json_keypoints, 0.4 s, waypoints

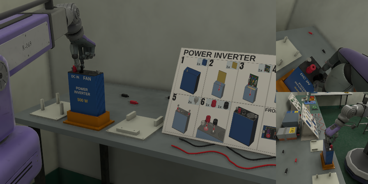R 753 5 219, 0 0 -100, 100 -10 0, 4, tips 16 32 122, 15 66 123, 7 34 81, -8 30 74, -18 32 64. Base. Camera -546 -453 535, 94 18 -29, 18 -98 -2
{"arm": {"points": [752.9, 4.5, 338.9, 741.2, 5.8, 218.9, 764.6, 3.5, 218.9], "thumb": [15.8, 31.8, 121.9], "index": [15.3, 66.5, 122.7], "middle": [6.5, 34.3, 81.2], "ring": [-7.8, 30.4, 73.7], "little": [-17.6, 31.9, 64.2]}, "base": [0.0, 0.0, 0.000]}

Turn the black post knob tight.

{"arm": {"points": [753.0, 4.6, 338.9, 739.7, 6.1, 218.9, 766.2, 3.4, 218.9], "thumb": [14.8, 28.7, 121.8], "index": [15.1, 65.8, 122.8], "middle": [6.5, 35.3, 84.2], "ring": [-8.8, 31.4, 77.7], "little": [-17.6, 32.8, 67.2]}, "base": [0.0, 0.1, 0.000]}
